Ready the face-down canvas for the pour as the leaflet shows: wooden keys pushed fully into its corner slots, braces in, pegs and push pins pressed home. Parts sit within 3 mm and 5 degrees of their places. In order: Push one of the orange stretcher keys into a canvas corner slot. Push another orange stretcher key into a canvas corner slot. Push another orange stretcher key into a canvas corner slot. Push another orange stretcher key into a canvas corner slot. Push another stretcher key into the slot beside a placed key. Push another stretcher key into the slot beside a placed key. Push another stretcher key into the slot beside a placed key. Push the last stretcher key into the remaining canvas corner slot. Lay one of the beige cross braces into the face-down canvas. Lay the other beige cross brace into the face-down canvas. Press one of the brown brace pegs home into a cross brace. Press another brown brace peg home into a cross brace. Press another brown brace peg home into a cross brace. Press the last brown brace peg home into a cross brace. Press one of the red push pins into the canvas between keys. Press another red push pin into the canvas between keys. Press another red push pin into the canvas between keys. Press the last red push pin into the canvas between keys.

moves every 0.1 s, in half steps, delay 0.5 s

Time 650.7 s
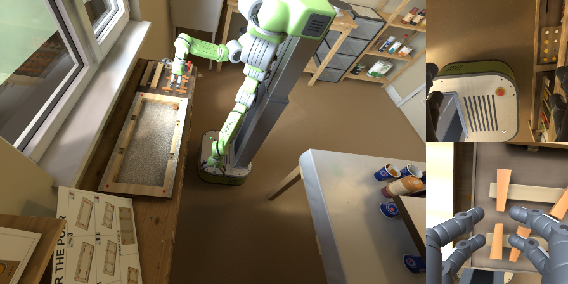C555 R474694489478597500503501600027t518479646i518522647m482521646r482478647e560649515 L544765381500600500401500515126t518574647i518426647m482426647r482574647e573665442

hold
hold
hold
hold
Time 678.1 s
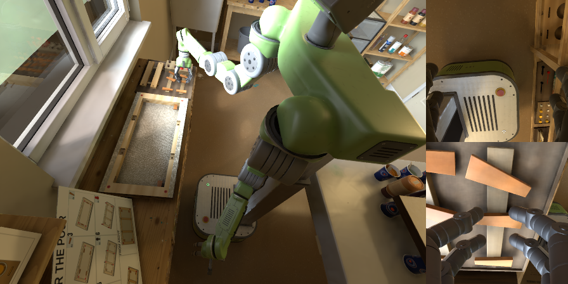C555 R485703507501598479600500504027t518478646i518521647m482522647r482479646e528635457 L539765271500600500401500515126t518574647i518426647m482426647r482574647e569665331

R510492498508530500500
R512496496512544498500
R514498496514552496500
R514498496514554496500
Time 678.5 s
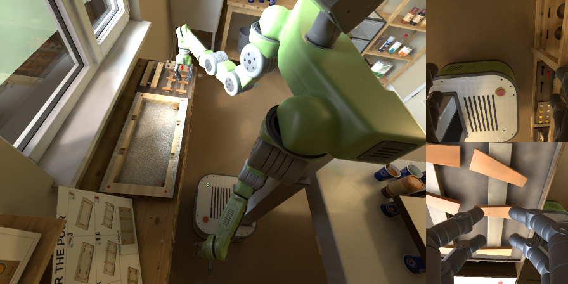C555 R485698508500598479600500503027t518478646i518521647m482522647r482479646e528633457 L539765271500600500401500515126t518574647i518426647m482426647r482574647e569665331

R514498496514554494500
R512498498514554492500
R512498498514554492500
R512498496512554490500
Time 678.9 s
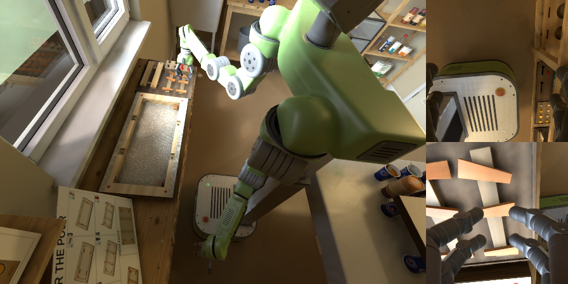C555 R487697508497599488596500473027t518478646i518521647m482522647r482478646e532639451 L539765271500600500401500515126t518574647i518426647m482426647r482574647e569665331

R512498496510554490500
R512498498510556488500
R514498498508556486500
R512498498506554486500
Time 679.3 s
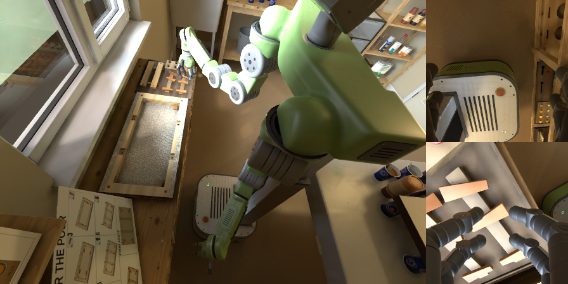C555 R490697508500600500577500436027t518478646i518521647m482522647r482479646e535644445 L539765271500600500401500515126t518574647i518426647m482426647r482574647e569665331

R512498498506554486500
R512498498504552486500
R510498498502548486500
R508498498500532490500
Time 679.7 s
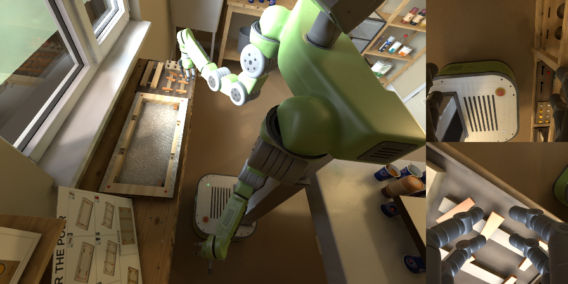C555 R493697507510599505543500410027t518478646i518521647m482522647r482479646e533645444 L539765271500600500401500515126t518574647i518426647m482426647r482574647e569665331

R506498498500518494500
hold
hold
hold
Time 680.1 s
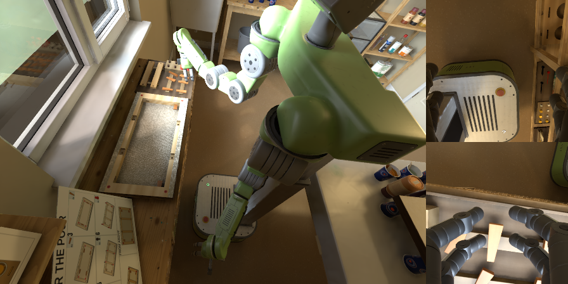C555 R495697507522598501505500400027t518478646i518521647m482522647r482478646e530643447 L539765271500600500401500515126t518574647i518426647m482426647r482574647e569665331

hold
R500504500
R500512500500502502500
R502526498
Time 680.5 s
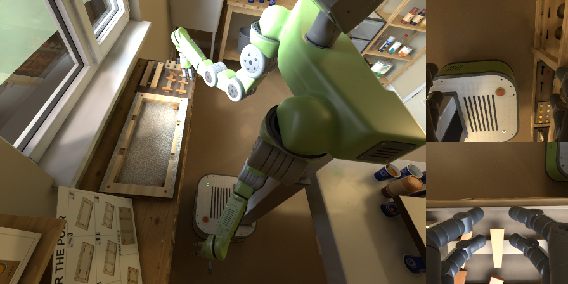C555 R496697507524597499497500400027t518478646i518521647m482522647r482479646e529642448 L539765271500600500401500515126t518574647i518426647m482426647r482574647e569665331

R502536498
R502530498
R502516498
R502506498
hold
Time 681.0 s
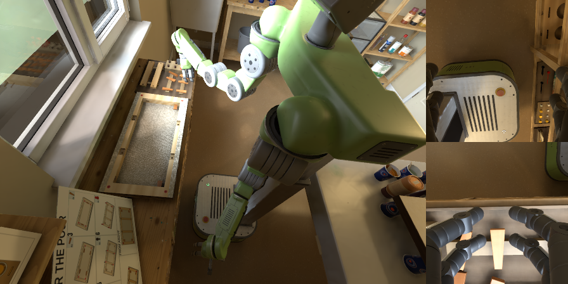C555 R496700507524597499496500400027t518478646i518521647m482522647r482479646e529644448 L539765271500600500401500515126t518574647i518426647m482426647r482574647e569665331

hold
Rt500502500i500497500m500496499r500502500
Rt500504500i500495500m500494499r500504500
Ri500495500m500494500
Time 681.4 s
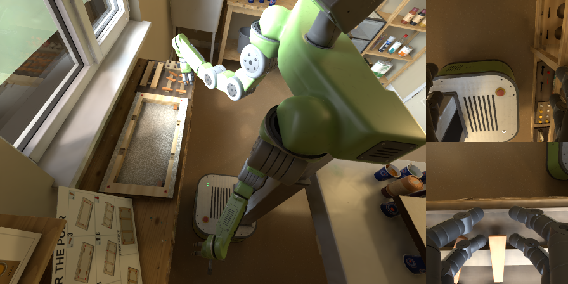C555 R496705507524597499496500400027t518478646i518521647m482522647r482479646e529646448 L539765271500600500401500515126t518574647i518426647m482426647r482574647e569665331

Rt500504500i500495500m500495500r500504500
Rt500504500i500495500m500495500r500505500
Rt500504501i500495500m500500499r500499500
Rt500504501i500495500m500501500r500499500
Rt500504501i500495500
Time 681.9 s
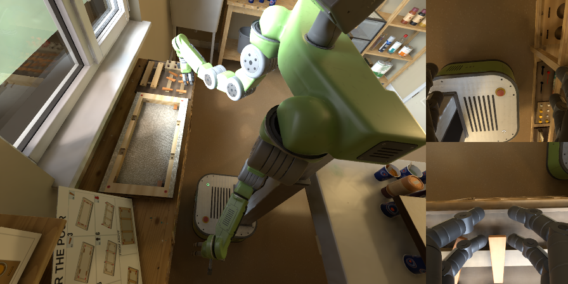C555 R496705507524597499496500400020t518481646i518517647m482518646r482481646e529646448 L539765271500600500401500515126t518574647i518426647m482426647r482574647e569665331

Rt500506500i500495500
Rt500506500i500494500
Rt500506500i500495500
Rt500503498i500496498m500495498r500505498
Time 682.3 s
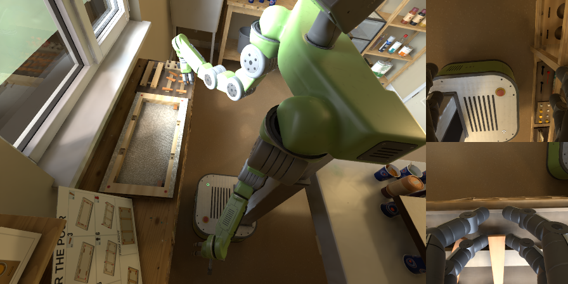C555 R496705507524597499496500400010t518486647i518512647m482517647r482481647e529646448 L539765271500600500401500515126t518574647i518426647m482426647r482574647e569665331

Rt500508496i500489495m500487496r500513496
Rt500502499i500498499m500499500r500501500
Rt500505499i500494498m500496499r500504499
hold
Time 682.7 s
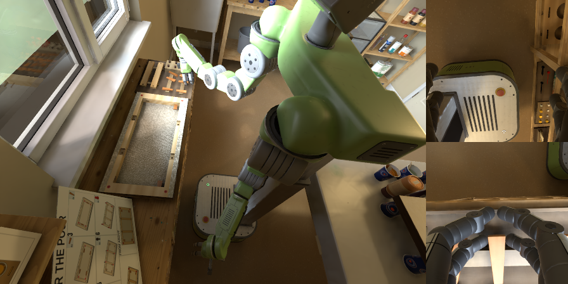C555 R496705507524597499496500400000t518493647i518507647m482518647r482481647e529646448 L539765271500600500401500515126t518574647i518426647m482426647r482574647e569665331

Rt500505498m500495498
Rt500504498
R496482492500502500500i500494497
R489460482500508500500t500503498
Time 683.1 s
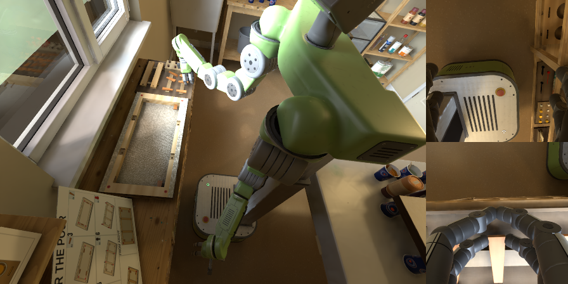C555 R496705507524597499496500400000t518493647i518506647m482516647r482482647e529646448 L539765271500600500401500515126t518574647i518426647m482426647r482574647e569665331

R475440461500518500500
R456430435500530498500e481460481 Le500502500
R444440420500538498500i500495498
R439460412498542498500
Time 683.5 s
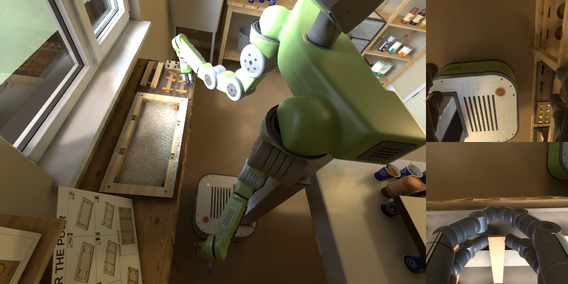C555 R496705507524597499496500400000t518494647i518506647m482516646r482482647e529646447 L539765271500600500401500515126t518574647i518426647m482426647r482574647e569665331

R437474410498544500500
R437482410498544500500
R439490410498544500500i500496498
R439496410498544500500t500503498
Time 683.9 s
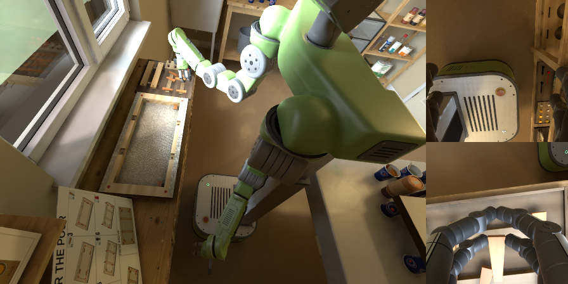C555 R487691495523597495476501403000t518493646i518506647m482516646r482482647e526639443 L539765271500600500401500515126t518574647i518426647m482426647r482574647e569665331

R439504410498544500500
R437512410498544500500
R437520410498544500500
R437526410498544500500
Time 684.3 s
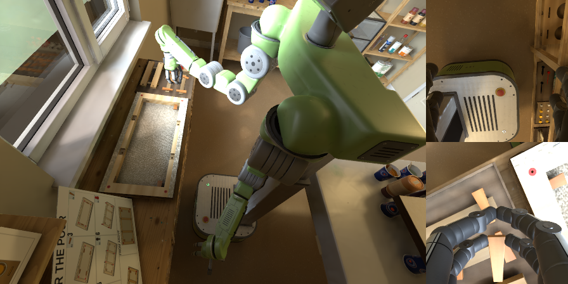C555 R473687475521597488445501416000t518493646i518506647m482516646r482482647e521636437 L539765271500600500401500515126t518574647i518426647m482426647r482574647e569665331

R441532414498542502500
R446538420498540502500
R460544439498530502500
R479550465500516502500t500502498
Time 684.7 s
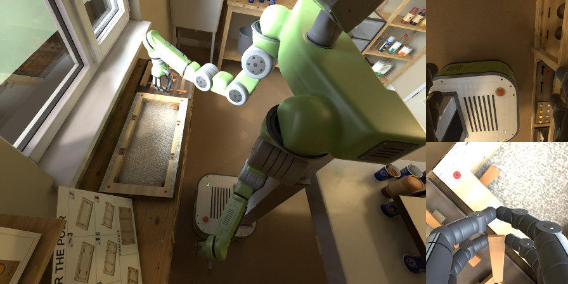C555 R458690455516597481421501439000t518493646i518506646m482516646r482482647e516640431 L539765271500600500401500515126t518574647i518426647m482426647r482574647e569665331

R492548484500508502500t500502498
R498536494t500502499
R502522500
Re508482498
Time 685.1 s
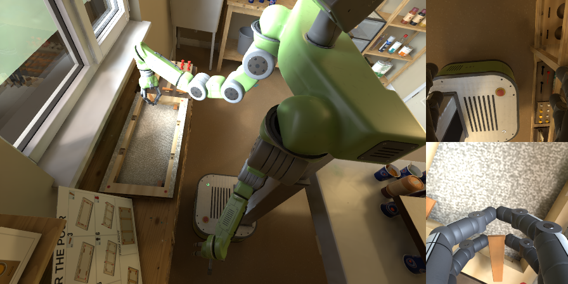C555 R447697440511597477408501461000t518493646i518506646m482516646r482482647e511650426 L539765271500600500401500515126t518574647i518426647m482426647r482574647e569665331

R502500500500500502500t500503499
Re506476498
hold
hold
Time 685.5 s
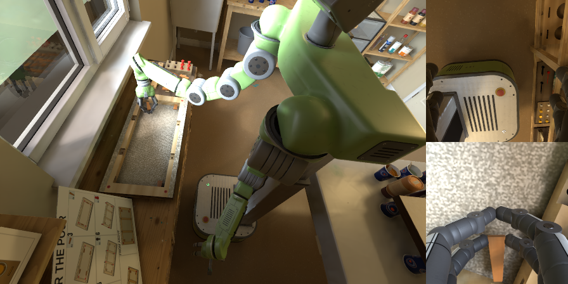C555 R445706437510597476406501466000t518492646i518505646m482516646r482482647e511653425 L539765271500600500401500515126t518574647i518426647m482426647r482574647e569665331

hold
hold
hold
Ri500497498
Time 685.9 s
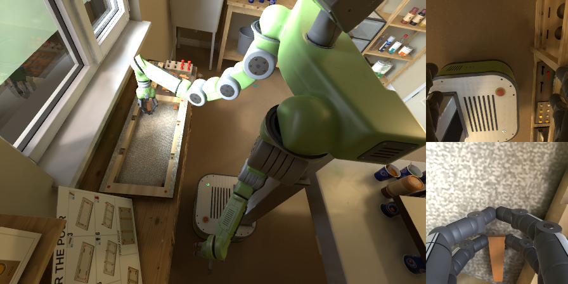C555 R445707437509597476406500466000t518493646i518506646m482516646r482482647e511653425 L539765271500600500401500515126t518574647i518426647m482426647r482574647e569665331

hold
Ri500497499
Ri500497499
hold
R502498502502500502500
R502498508506500502500
R500498512508498502500
R498498510506498502500
R498498510
R498500510
R498500508
R500498504
hold
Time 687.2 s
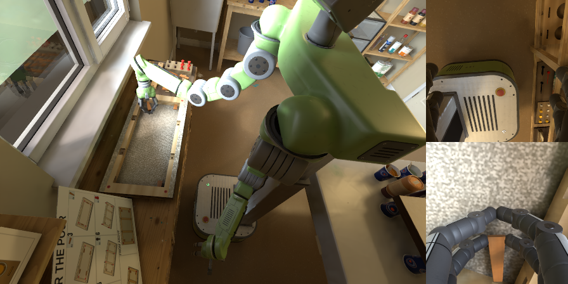C555 R445707439508598480406500465000t518493646i518506646m482516646r482482647e512654425 L539765271500600500401500515126t518574647i518426647m482426647r482574647e569665331

hold
hold
hold
R500498506
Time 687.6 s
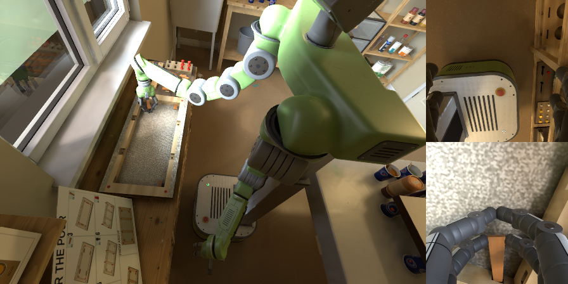C555 R444707441508598480406501465000t518493646i518506646m482516646r482482647e511653426 L539765271500600500401500515126t518574647i518426647m482426647r482574647e569665331

R498498512
R500498508
R504498502
Rt500498500i500501500m500498499r500503499
Rt500490501i500510501m500502500r500500499
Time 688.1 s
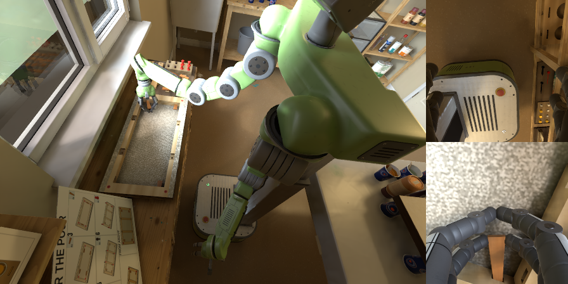C555 R444707442508598481406501465000t518493646i518506646m482516646r482482647e511653426 L539765271500600500401500515126t518574647i518426647m482426647r482574647e569665331

Rt500485501i500516501m500504500r500498500
Rm500504500r500497500
Rt500494500
R502498498i500503500m500504501
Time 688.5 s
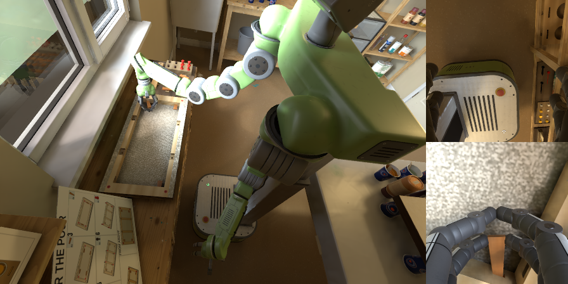C555 R444707443508598481406500465000t518492646i518506646m482516646r482482647e511652427 L539765271500600500401500515126t518574647i518426647m482426647r482574647e569665331

R508498486
R513498476t500501500
R519498479i500499500m500501500
R526502487m500499500
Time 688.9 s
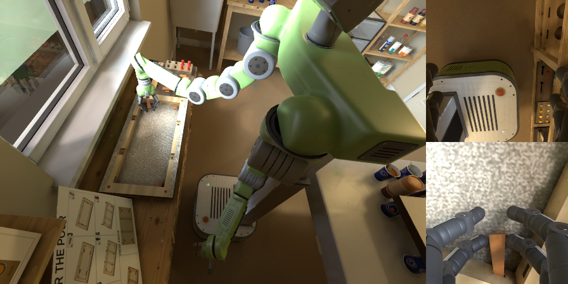C555 R444707443508598481406500465027t518478647i518521647m482519646r482480646e511653427 L539765271500600500401500515126t518574647i518426647m482426647r482574647e569665331

R528504497t500501500
R524504507
R512500512
R500498514
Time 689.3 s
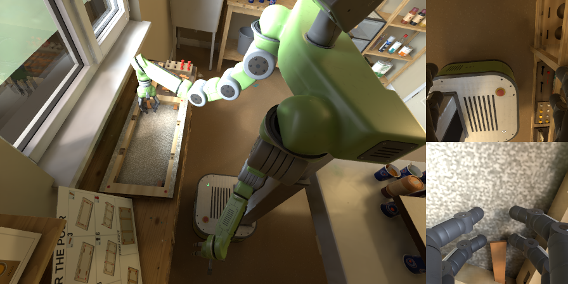C555 R446707439508598481406500465027t518479647i518522647m482522647r482479646e514655425 L539765271500600500401500515126t518574647i518426647m482426647r482574647e569665331

R490498510
R486498502
R486494502
R488494504
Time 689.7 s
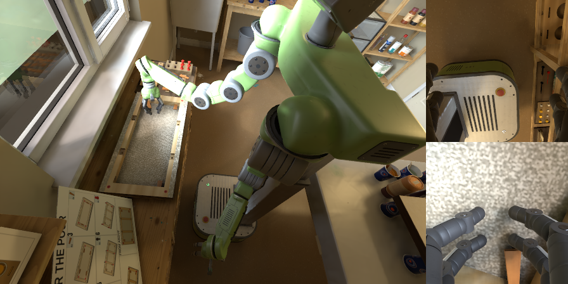C555 R451708441508598481406500465025t518480647i518521647m482521647r482479646e517657424 L539765271500600500401500515126t518574647i518426647m482426647r482574647e569665331

R488494508m500500499
R490496508
R490496510
R494496510
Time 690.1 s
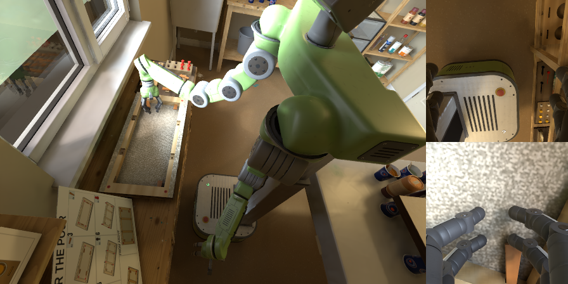C555 R448707442508598480406501465025t518480647i518521647m482520647r482479646e514655426 L539765271500600500401500515126t518574647i518426647m482426647r482574647e569665331

R496496510m500500501
R498498506
hold
hold
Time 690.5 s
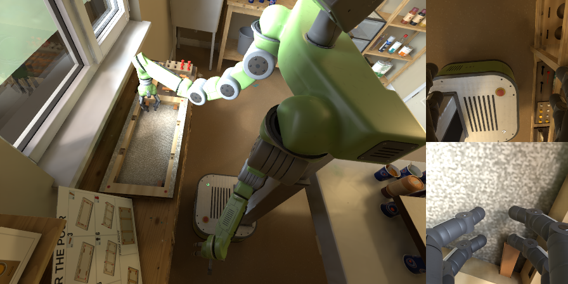C555 R445707444508598480406501465025t518480647i518521647m482520646r482479646e512653427 L539765271500600500401500515126t518574647i518426647m482426647r482574647e569665331

hold
hold
Rm500500499
R502492500
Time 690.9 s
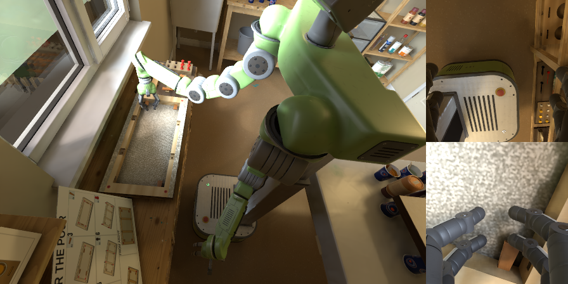C555 R445706445508598480406501465025t518480647i518521647m482521647r482479646e511652428 L539765271500600500401500515126t518574647i518426647m482426647r482574647e569665331

R502476496
R506458500500498500500t500499500i500501500m500501500r500499500
R512446512500494500500
R521446533500486500500
R532464561502476500500
R540478579502470500500
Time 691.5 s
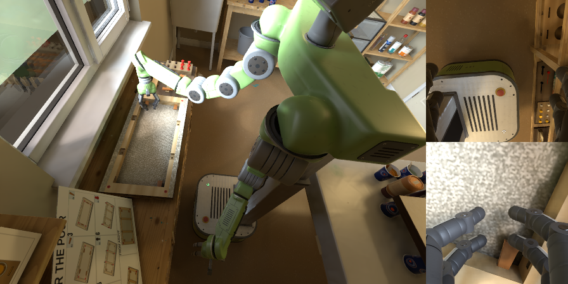C555 R445703445508598481406500465025t518480647i518521647m482520646r482479646e511652428 L539765271500600500401500515126t518574647i518426647m482426647r482574647e569665331

R543486585502468500500
R545490587502468502500
R545494589504466502500
R545496587504466502500
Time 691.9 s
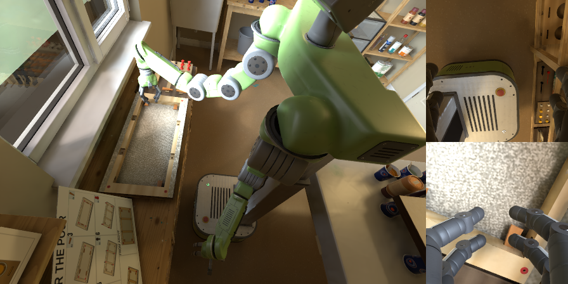C555 R450694455509598483412500453027t518479647i518522647m482521646r482478647e511648431 L539765271500600500401500515126t518574647i518426647m482426647r482574647e569665331

R545500587504466502500
R545506587504466502500
R543510587502466502500
R543512585502468502500
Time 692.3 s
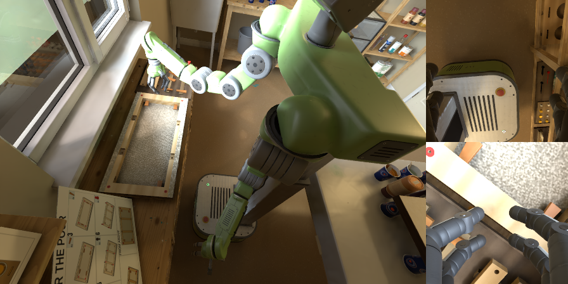C555 R459692475512598487427500432027t518479647i518522647m482521646r482478647e514644439 L539765271500600500401500515126t518574647i518426647m482426647r482574647e569665331

R540514579504470502500
R534512563504476504500
R521508537502486502500
R510502516502492500500
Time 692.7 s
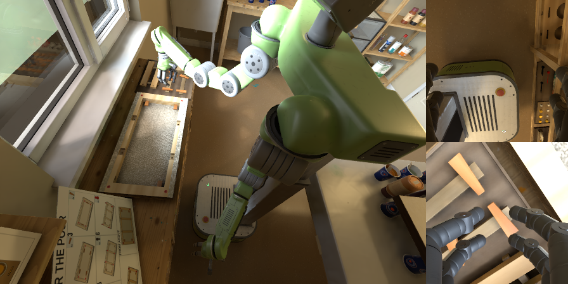C555 R468694492513599490444499417027t518479647i518522647m482521646r482478647e517641447 L539765271500600500401500515126t518574647i518426647m482426647r482574647e569665331

R504498504
hold
hold
hold
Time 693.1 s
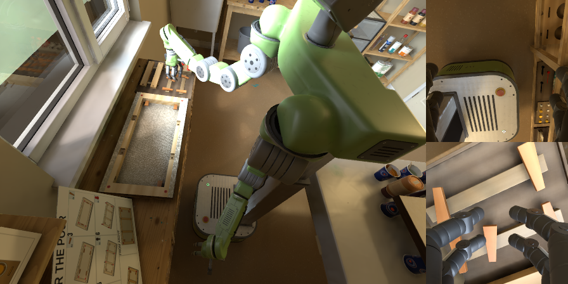C555 R475697507513599494460499408027t518479647i518522647m482521646r482478647e519639453 L539765271500600500401500515126t518574647i518426647m482426647r482574647e569665331

R502506500
R502514500
R502526498
R500534498
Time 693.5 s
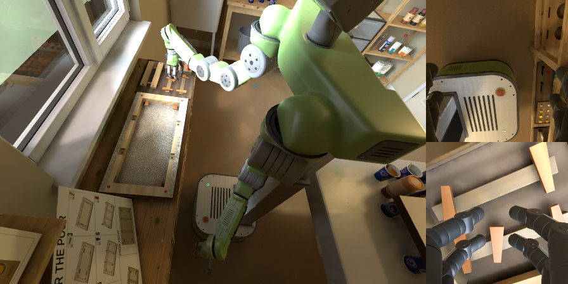C555 R475697507513599494461500408027t518479647i518522647m482521646r482478647e519639454 L539765271500600500401500515126t518574647i518426647m482426647r482574647e569665331

R500530498
R502518498
hold
R502500498
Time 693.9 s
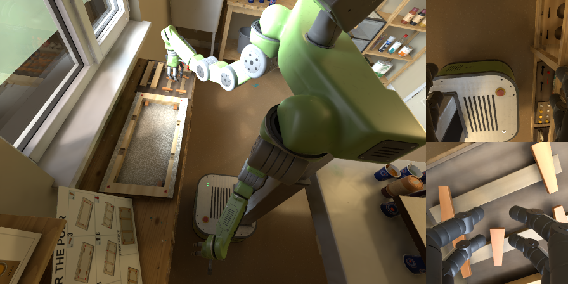C555 R475701507513599494461500408027t518479647i518522647m482521646r482478647e519640454 L539765271500600500401500515126t518574647i518426647m482426647r482574647e569665331

hold
R502498498500500502500
Rt500503500i500496499m500498500r500503500
Rt500505500i500494499m500496500r500505500
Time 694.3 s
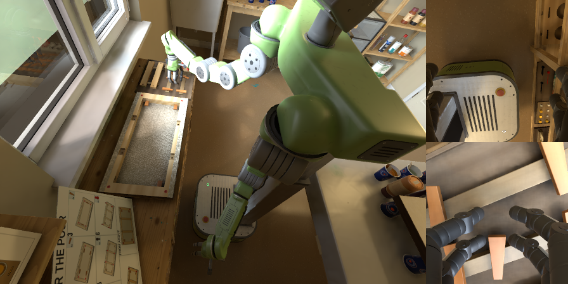C555 R475706507513599494461500408027t518479647i518522647m482521646r482478647e519642454 L539765271500600500401500515126t518574647i518426647m482426647r482574647e569665331

Rt500505500i500494500m500496500
Rt500505500i500495500m500496500r500505500
Rt500505500i500495500m500496500r500505500
Rt500505500i500495500m500501500r500501500
Rt500505500i500495500m500501500r500500499
